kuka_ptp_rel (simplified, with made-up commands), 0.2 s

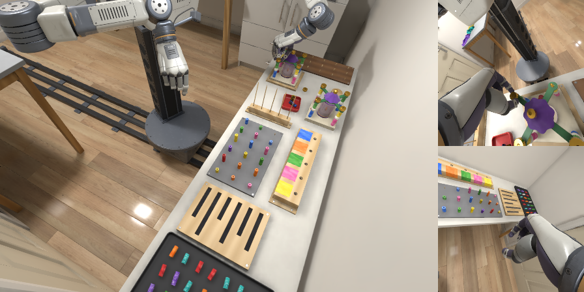R joints 97 54 -92 130 -121 91 -89, 485 -193 1010, 0 0 -100, 97 -26 0, 17, tips 15 24 125, 15 69 126, 6 43 74, -10 40 66, -22 39 60. L joints 98 55 -112 87 130 -89 -116, 468 302 917, 1 0 -100, 77 64 1, 6, tips 16 -32 124, 16 -62 125, 7 -45 63, -10 -43 56, -22 -42 51. Torso joints 675. Base. Camera 1014 -471 1517, -44 38 -81, 61 79 4

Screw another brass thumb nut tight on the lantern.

R: PTP_REL {A1 0.02, A2 -0.13, A3 0.00, A4 -0.03, A5 0.01, A6 0.08, A7 0.07}
R: GRIP(17.7)
L: PTP_REL {A1 -0.83, A2 -4.83, A3 0.76, A4 -1.02, A5 -6.13, A6 -8.69, A7 -15.25}
L: GRIP(0.0)
